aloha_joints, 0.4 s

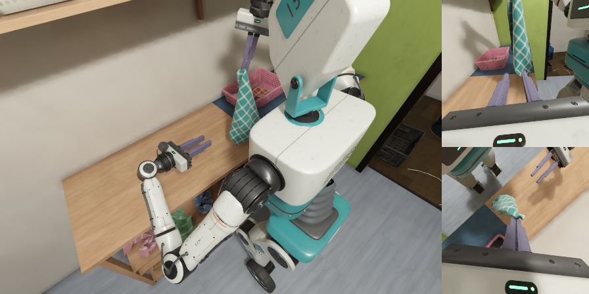R joints 133 31 -80 91 -53 104 -55, 372 -86 417, 15 20 -97, 77 58 24, 2. L joints 7 47 3 116 121 -76 -58, 377 144 186, 6 -97 -22, -100 -7 0, 33. Torso joints 302. Base. Camera -118 419 773, 54 -38 -75, -66 -75 -9
[0.126, 0.829, 0.050, 2.030, 2.119, -1.324, -1.016, 0.25, 2.324, 0.544, -1.397, 1.596, -0.928, 1.810, -0.960, 0.02, 0.302, 0.000, 0.000, 0.000]

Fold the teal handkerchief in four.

[0.184, 0.798, -0.018, 2.037, 2.090, -1.301, -0.988, 0.25, 2.284, 0.534, -1.346, 1.588, -0.945, 1.845, -1.176, 0.00, 0.302, 0.000, 0.000, 0.000]
